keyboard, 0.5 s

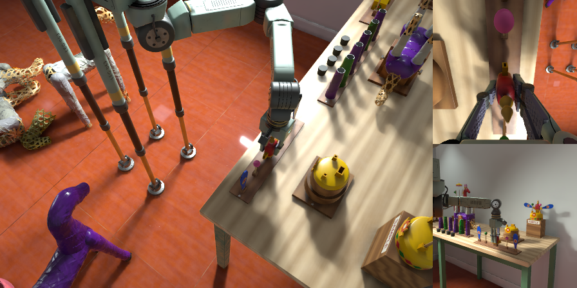R 158 827 524, 0 100 0, -81 0 59, 31. Base. Camera 882, -2 84 55, 100 2 0

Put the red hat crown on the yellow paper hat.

> r22 s1 x3
